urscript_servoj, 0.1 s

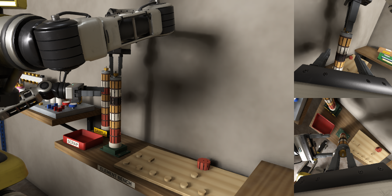R joints 106 19 -92 85 -76 94 -157, 463 -49 335, 0 0 -100, 67 -74 0, 20. L joints 4 21 -24 121 71 -33 -43, 429 4 258, 54 -84 0, -84 -54 0, 76. Torso joints 406. Base. Camera -305 -626 442, 85 48 -21, 50 -87 3
servoj([1.8448, 0.3379, -1.6071, 1.4765, -1.3187, 1.6484, -2.7366]) # right
rq_move(208) # right
servoj([0.0622, 0.3693, -0.4126, 2.1054, 1.2337, -0.5775, -0.7488]) # left
rq_move(79) # left
set_torso([0.406])
set_base([0.000, 0.000, 0.0000])

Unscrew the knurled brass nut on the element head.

servoj([1.8363, 0.3384, -1.5957, 1.4758, -1.3263, 1.6557, -2.8655]) # right
rq_move(175) # right
